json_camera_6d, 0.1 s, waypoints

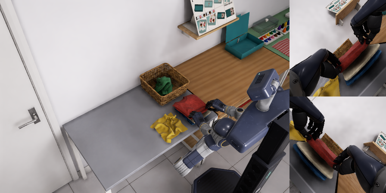R 465 82 2003, -50 16 85, -65 -72 -25, 2, tips 17 36 125, 22 53 126, 4 54 128, -13 47 122, -28 49 110. L 352 148 1942, -32 6 94, 19 98 1, 1, tips 16 -42 122, 21 -58 125, 4 -58 125, -12 -53 122, -27 -55 109. Base. Camera 2389, 0 -69 -73
{"right": {"position": [0.465, 0.082, 2.003], "rotation": [-0.568, 0.677, -0.467, -0.651, -0.717, -0.248], "gripper": 0.002, "thumb": [0.017, 0.036, 0.125], "index": [0.022, 0.053, 0.126], "middle": [0.004, 0.054, 0.128], "ring": [-0.013, 0.047, 0.122], "little": [-0.028, 0.049, 0.110]}, "left": {"position": [0.352, 0.148, 1.942], "rotation": [0.927, -0.179, 0.329, 0.187, 0.982, 0.006], "gripper": 0.001, "thumb": [0.016, -0.042, 0.122], "index": [0.021, -0.058, 0.125], "middle": [0.004, -0.058, 0.125], "ring": [-0.012, -0.053, 0.122], "little": [-0.027, -0.055, 0.109]}, "base": [0.000, 0.000, 0.000]}

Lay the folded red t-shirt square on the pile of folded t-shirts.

{"right": {"position": [0.466, 0.082, 2.002], "rotation": [-0.569, 0.677, -0.467, -0.651, -0.717, -0.247], "gripper": 0.000, "thumb": [0.017, 0.057, 0.117], "index": [0.020, 0.040, 0.122], "middle": [0.004, 0.046, 0.124], "ring": [-0.013, 0.048, 0.122], "little": [-0.027, 0.049, 0.110]}, "left": {"position": [0.352, 0.147, 1.942], "rotation": [0.927, -0.177, 0.330, 0.187, 0.982, 0.001], "gripper": 0.000, "thumb": [0.017, -0.051, 0.118], "index": [0.020, -0.052, 0.123], "middle": [0.004, -0.054, 0.123], "ring": [-0.012, -0.053, 0.122], "little": [-0.027, -0.055, 0.109]}, "base": [0.000, -0.001, 0.000]}
